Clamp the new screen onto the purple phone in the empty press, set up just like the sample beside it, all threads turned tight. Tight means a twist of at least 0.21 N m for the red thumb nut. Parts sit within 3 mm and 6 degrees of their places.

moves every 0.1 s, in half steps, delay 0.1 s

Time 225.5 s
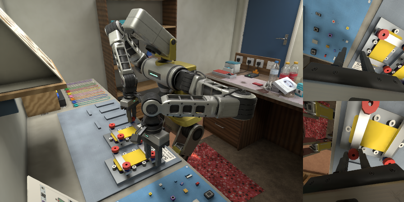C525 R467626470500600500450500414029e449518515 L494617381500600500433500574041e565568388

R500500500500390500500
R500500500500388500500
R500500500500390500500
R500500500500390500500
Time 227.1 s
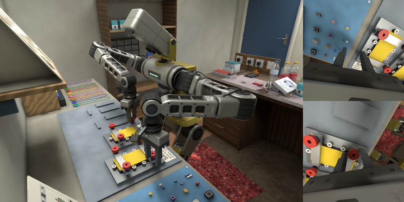C525 R467626470500600500536500593039e422544519 L494617381500600500433500574041e565569388

R500500500500390500500
R500500500500388500500
R500502500500388500500e493518500
R500500500500390500500
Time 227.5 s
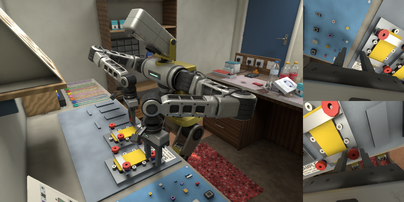C525 R467626470500600500454500589039e419549519 L494617381500600500433500574041e565569388

R502500501500390500500
R500500500500390500500
R500500500500390500500e496514500
R500500500500398500500
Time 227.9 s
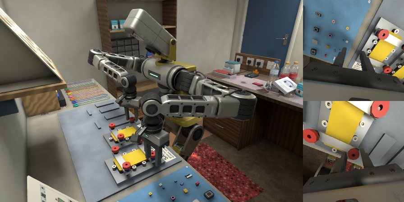C525 R467626470500600500403500525039e418553519 L494617381500600500433500574041e565569388

R500500500500436500500
R500500500500486500485
R500500500500544500500
R500500500500590500500e504484500
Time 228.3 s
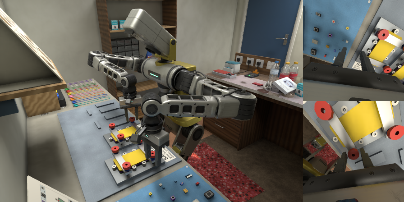C525 R467626470500600500402500478034e417555519 L494617381500600500433500574041e565569388

R500500500500608500500
R500500500500610500500
R500500500500610500500e507480500
R500500500500612500490
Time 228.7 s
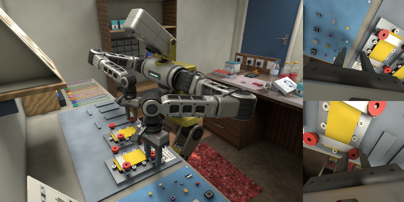C525 R467626470500600500414500550030e418552519 L494617381500600500433500574041e565569388

R500500500502612501500
R500500500502610501500e511476497
R500500500500610500500
R500500500500610500500
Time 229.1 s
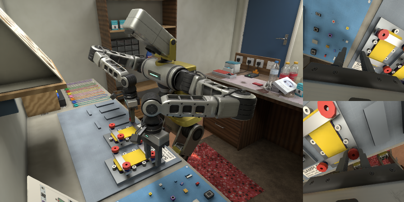C525 R467626470500600500480500598030e420547519 L494617381500600500433500574041e565569388

R500500500500610500500e514476496
R500500500500612500500
R500500500500612500500
R500500500500610500500e518472497
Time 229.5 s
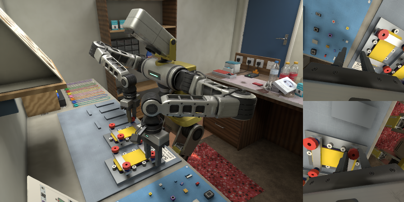C525 R467626470500600500560500580030e423542519 L494617381500600500433500574041e565568388

R500500500500610500500
R500500500500610500500
R500500500500610500500e524470495
R500500500500610500500
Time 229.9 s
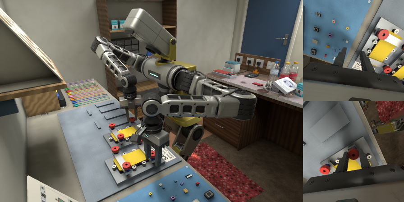C525 R467627470500600500598500519030e427536518 L494617381500600500433500574041e565568388

R500500500500612500500
R500500500500612500500e533468496
R500500500500610500500
R500500500500610500500
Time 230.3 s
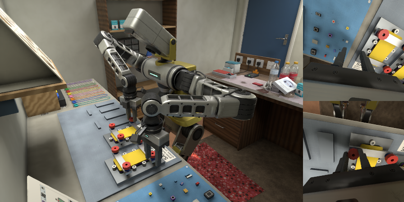C525 R467627470500600500573500431030e433529517 L494617381500600500433500574041e565568388

R500500500500610500500
R500500500500610500500
R500500500500610500500
R500500500500602500500
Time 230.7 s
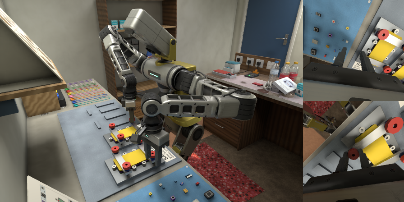C525 R467627470500600500497500400030e441522516 L494617381500600500433500574041e565569388

R500500500500564500500
hold
hold
R498500499500500500500
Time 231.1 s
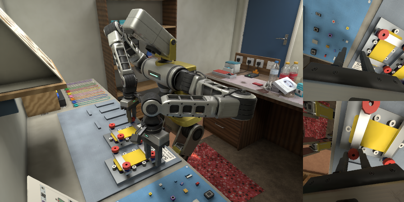C525 R467627470500600500450500413030e447519515 L494617381500600500433500574041e565569388

R498500499500492500510
R500500500500454500509
R500502500500412500500
R499500502500394500500
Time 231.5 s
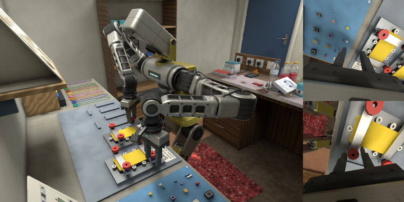C525 R467627470500600500464500407039e445520515 L494617381500600500433500574041e565569388

R500500500500392500500
R500500500500392500500
R500500500500392500500
R500500500500392500500
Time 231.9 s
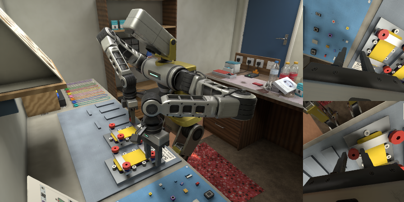C525 R467627470500600500543500410039e435527517 L494617381500600500433500574041e565569388

R500500500500392500500e473528503
R500500500500392500500
R500500500500390500500
R500500500498390499500
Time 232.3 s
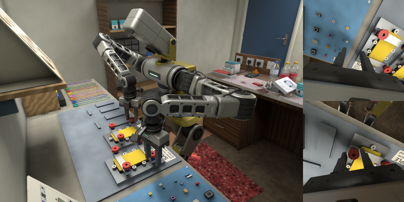C525 R467627470500600500596500470039e429534518 L494617381500600500433500574041e565568388

R500500500498392499500e481526505
R500500500500392500500
R500500500500400500500
R500500500500438500500
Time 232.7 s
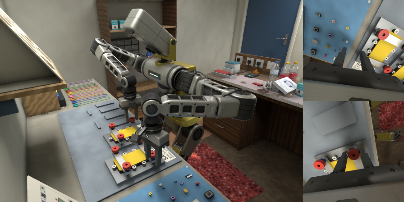C525 R467627470500600500586500551039e424540519 L494617381500600500433500574041e565569388

R500502500500480500484
hold
R500500500
hold
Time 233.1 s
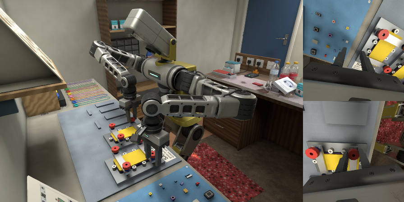C525 R467627470500600500569500572031e423542519 L494617381500600500433500574041e565569388

R500500500500508500500
R500500500500542500490
R500500500500580500500e515476497
R500500500500598500500
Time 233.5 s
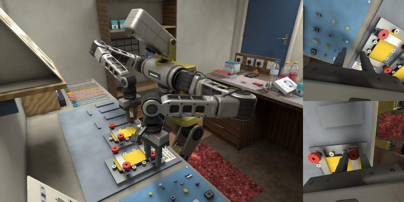C525 R467627470500600500584500555031e423542519 L494617381500600500433500574041e565569388

R498500499500600500500
R498500499500600500500
R498500499500602500500e524470495
R498500499500602500500
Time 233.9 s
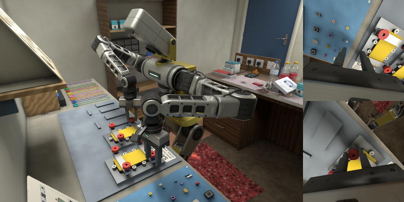C525 R467627470500600500598500482031e427536518 L494617381500600500433500574041e565569388

R498500499500600500500
R498500499500600500500
R498500499500602500500
R498500499500602500500e538468494
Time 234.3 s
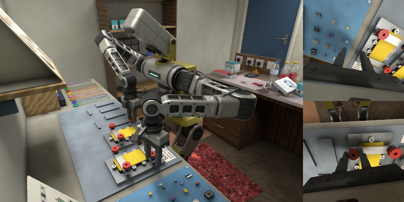C525 R467627470500600500558500419031e433529517 L494617381500600500433500574041e565568388

R497500501502600501500
R497500501502600501500
R497500501502594501500
R497500501502558501500
